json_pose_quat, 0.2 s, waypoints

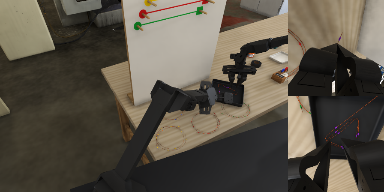R 448 -238 823, -4 2 -100, 39 92 0, 22. L 429 -31 802, 60 -24 -77, 69 -33 64, 0. Camera -156 424 1476, 71 -20 -67, -31 -95 -5
{"right": {"position": [0.448, -0.238, 0.823], "rotation": [0.020, -0.201, -0.979, -0.006], "gripper": 0.022}, "left": {"position": [0.429, -0.031, 0.802], "rotation": [0.279, 0.791, 0.507, 0.198], "gripper": 0.000}}

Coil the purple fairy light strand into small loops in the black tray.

{"right": {"position": [0.440, -0.210, 0.822], "rotation": [0.018, -0.384, -0.923, -0.004]}, "left": {"rotation": [0.278, 0.792, 0.507, 0.198]}}
